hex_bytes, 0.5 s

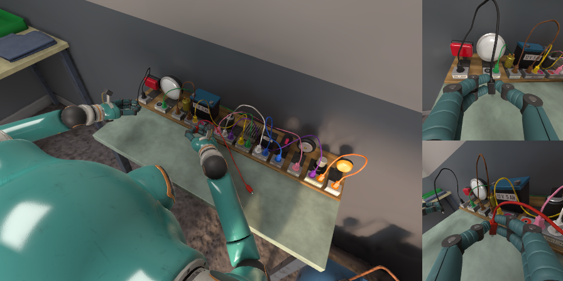R -24 624 567, -26 31 91, 95 25 19, 7, tips 0 -11 144, 12 11 146, -12 13 146. L -275 621 680, 63 38 68, 76 -11 -64, 7, tips 0 11 144, 12 -12 146, -12 -14 146. Base. Camera 729, 4 77 64, 100 -5 0

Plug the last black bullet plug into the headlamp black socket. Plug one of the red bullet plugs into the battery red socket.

86A946A43753A39458FFF8008008008008008008008008008C679EB5E802A489C3FFF800800800800800800800800800800800800
